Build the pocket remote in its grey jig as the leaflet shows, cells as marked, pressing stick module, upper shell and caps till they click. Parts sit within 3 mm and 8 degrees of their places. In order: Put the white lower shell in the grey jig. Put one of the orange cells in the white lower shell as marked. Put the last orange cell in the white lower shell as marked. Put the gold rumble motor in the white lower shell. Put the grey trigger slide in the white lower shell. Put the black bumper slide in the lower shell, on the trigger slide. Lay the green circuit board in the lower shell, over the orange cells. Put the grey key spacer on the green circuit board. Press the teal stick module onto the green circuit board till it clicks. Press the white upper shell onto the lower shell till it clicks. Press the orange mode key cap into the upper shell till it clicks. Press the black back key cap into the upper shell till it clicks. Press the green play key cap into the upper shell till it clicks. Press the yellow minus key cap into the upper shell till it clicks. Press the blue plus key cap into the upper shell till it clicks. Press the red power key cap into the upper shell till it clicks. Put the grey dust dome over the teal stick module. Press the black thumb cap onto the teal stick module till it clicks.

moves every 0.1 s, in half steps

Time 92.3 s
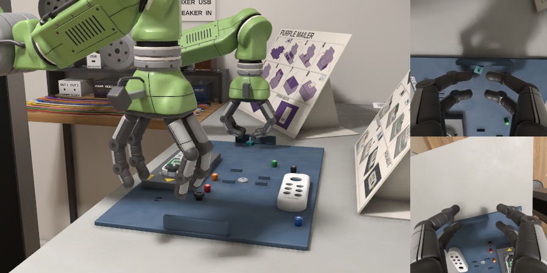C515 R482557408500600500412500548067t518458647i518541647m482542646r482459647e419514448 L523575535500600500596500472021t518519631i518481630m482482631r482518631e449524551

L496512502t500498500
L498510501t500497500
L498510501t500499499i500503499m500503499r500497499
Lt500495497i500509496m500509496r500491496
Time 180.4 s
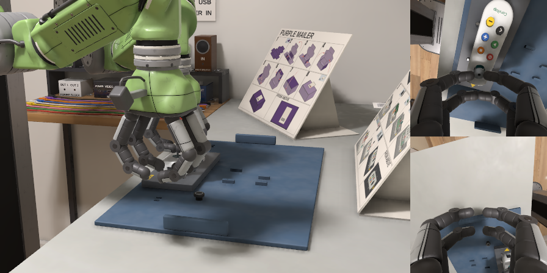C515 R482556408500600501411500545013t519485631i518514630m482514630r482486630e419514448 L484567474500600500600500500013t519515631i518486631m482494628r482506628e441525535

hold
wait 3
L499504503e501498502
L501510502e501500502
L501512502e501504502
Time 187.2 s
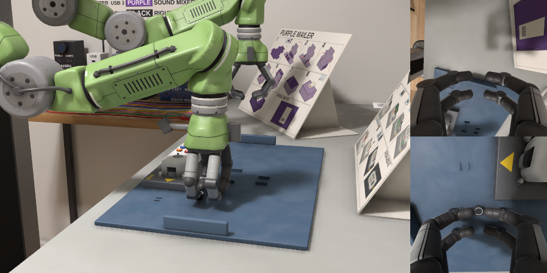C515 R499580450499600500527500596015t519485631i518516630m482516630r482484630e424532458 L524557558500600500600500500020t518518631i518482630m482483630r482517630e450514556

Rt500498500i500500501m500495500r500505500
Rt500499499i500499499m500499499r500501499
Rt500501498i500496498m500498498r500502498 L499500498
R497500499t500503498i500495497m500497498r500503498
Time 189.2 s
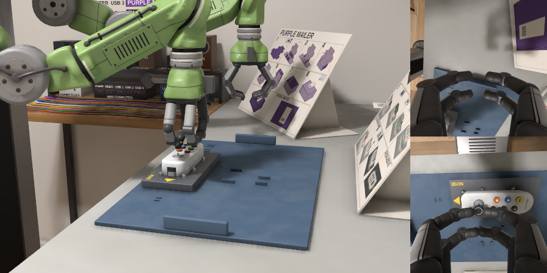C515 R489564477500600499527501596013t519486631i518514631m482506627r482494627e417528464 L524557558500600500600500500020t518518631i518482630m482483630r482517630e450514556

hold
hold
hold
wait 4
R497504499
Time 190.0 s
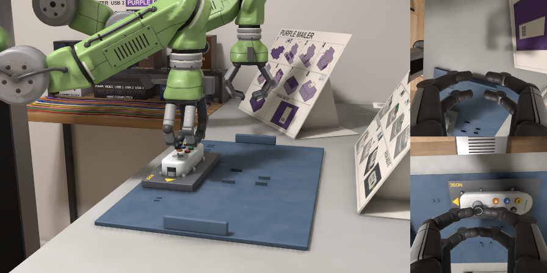C515 R488565478499600500527500596013t519486631i518514631m482506627r482494627e417528464 L524557557500600500600500500020t518518631i518482630m482483630r482517630e450514556

R499510498
R499512498
R499512498e499500498
R497514499e496500497
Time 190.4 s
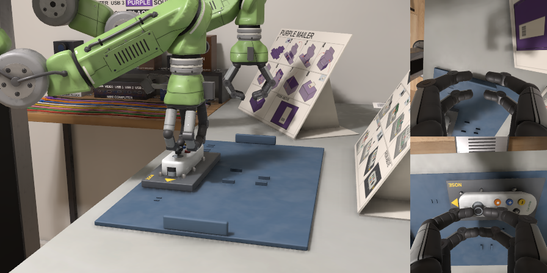C515 R489567478499600500527500596013t519486631i518514631m482506627r482494627e417529464 L524557557500600500600500500020t518518631i518482630m482483630r482517630e450514556

R497514499e497502499
R496514500e497504499
R497516499e496504497
Re497504499
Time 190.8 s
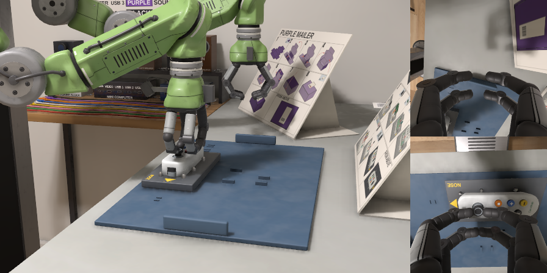C515 R489568478500600500527500596013t519485630i518514630m482506627r482494627e417529464 L524557557500600500600500500020t518518631i518482630m482483630r482517630e450514556

hold
R497506499
R497500499
R497494499
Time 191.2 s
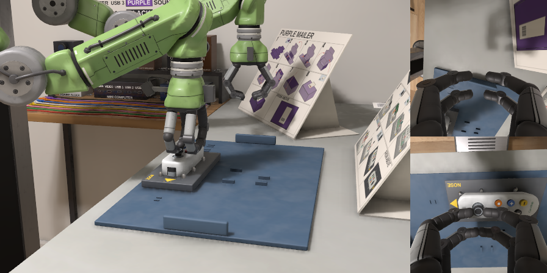C515 R489568478499600500527500596013t519485630i518515630m482506627r482494627e417528464 L524557557500600500600500500020t518518631i518482630m482483630r482517630e450514556

R496490500
R496490500
hold
hold
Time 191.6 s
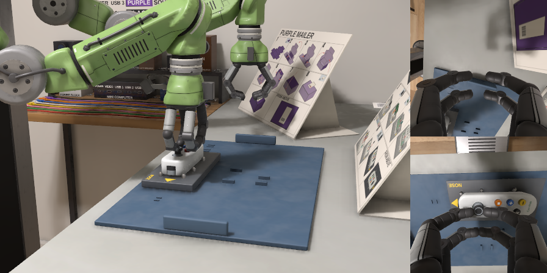C515 R488567478499600500527500596013t519486631i518515631m482506627r482494627e416528464 L524557557500600500600500500020t518518631i518482630m482483630r482517630e450514556

Ri500488494e503490501
hold
hold
R499504498t500506497i500490495
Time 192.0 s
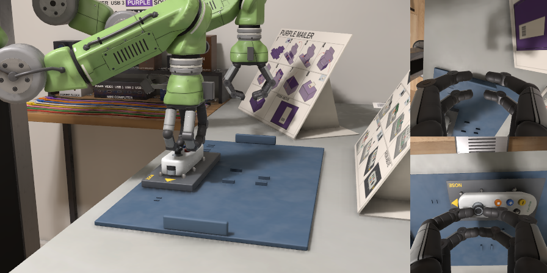C515 R488567478499600500527500596013t519486631i518515631m482506627r482494627e416527464 L524557557500600500600500500020t518518631i518482630m482483630r482517630e450514556

R497510499t500503499i500495498m500499500r500501500
R498504501t500500499i500501500m500501500r500499500
R498496501t500499500
R498488501t500498500i500503500m500502500r500498500
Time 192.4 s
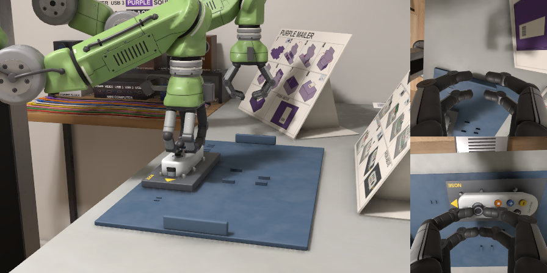C515 R488568478499600500527500596013t519485631i518515631m482507628r482493628e416528464 L524557557500600500600500500020t518518631i518482630m482483630r482517630e450514556

R498480496t500497500i500503500m500502500r500498500
R499470483t500494500i500507500m500510502r500490502
R499462465t500490500i500511499m500516502r500484502
R499456445t500490501m500516502r500484502
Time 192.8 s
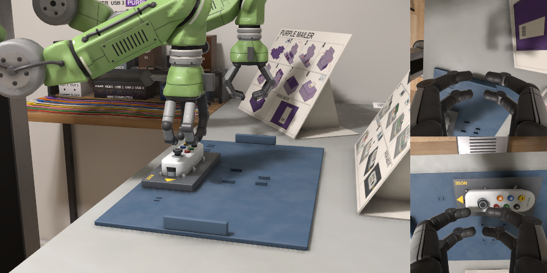C515 R489563475500600500527500596023t519480631i518520631m482513629r482487629e417524463 L524557558500600500600500500020t518518631i518482630m482483630r482517630e450514556

R498456430
R499458423t499498500i500502500
R499462423
R500464420t500501499
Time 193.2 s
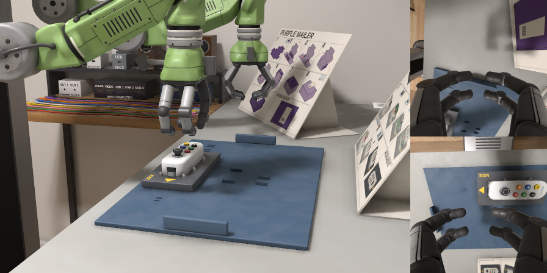C515 R489553458500600501527499596039t518473631i518527630m482526630r482474630e417517460 L524557557500600500600500500020t518518631i518482630m482483630r482517630e450514556

R499466423
R500474438
R499486454
R499494474
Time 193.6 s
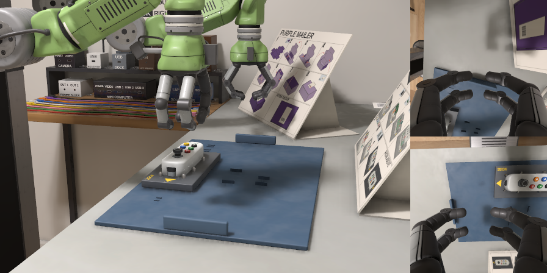C515 R489548445500600501527499596038t519473631i518527630m482526630r482474630e418512457 L524557557500600500600500500020t518518631i518482630m482483630r482517630e450514556

R499500489
hold
hold
hold
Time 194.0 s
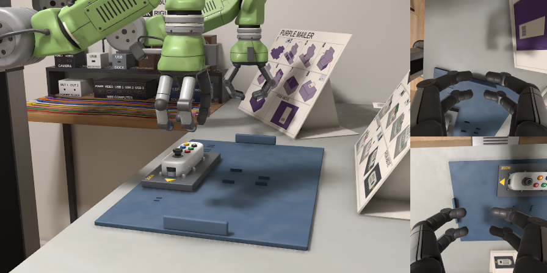C515 R489548443499600500527500596038t519473631i518527630m482526630r482474630e419512457 L524557557500600500600500500020t518518631i518482630m482483630r482517630e450514556

hold
hold
hold
hold
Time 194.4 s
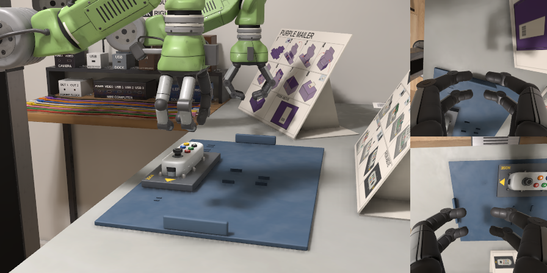C515 R489548443499600500527500596038t519473631i518527630m482526630r482474630e419512457 L524557557500600500600500500020t518518631i518482630m482483630r482517630e450514556

hold
hold
hold
hold
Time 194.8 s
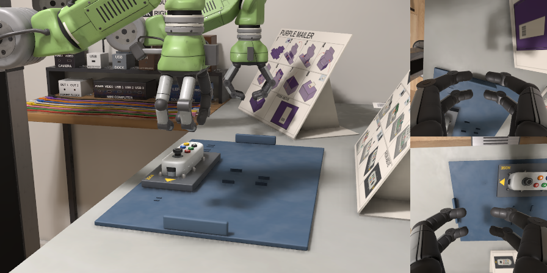C515 R489548443500600500527500596038t519473631i518527630m482526630r482474630e419512457 L524557557500600500600500500020t518518631i518482630m482483630r482517630e450514556

done
